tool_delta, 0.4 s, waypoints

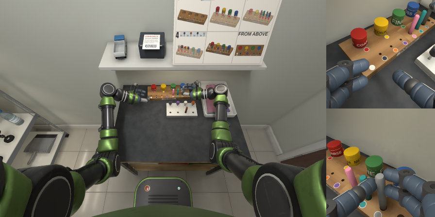R 139 688 598, -58 41 70, 77 -2 64, 7, tips 0 -12 145, 12 12 146, -12 11 147. L -109 671 524, 53 62 59, 74 0 -67, 29, tips 0 24 145, 12 -22 147, -12 -23 147. Base. Head 0 57. Camera 787, 0 84 54, 100 0 0

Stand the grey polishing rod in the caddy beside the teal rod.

R494500503500500500493t500508497i500494498m500493498 L500500500500500500501t500500500i500500500m500500500 B500500500
